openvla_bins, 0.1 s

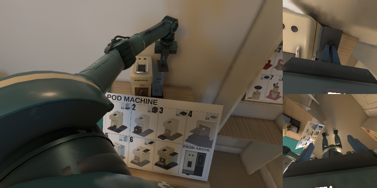R 335 -107 53, 0 75 66, 64 51 -58, 110. L 122 -180 749, -1 60 80, 100 3 -1, 7. Base. Head 50 41. Camera 586, 0 -75 -66

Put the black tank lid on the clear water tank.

128 128 128 128 128 128 255 124 129 128 131 125 130 0 128 128 128 128 128
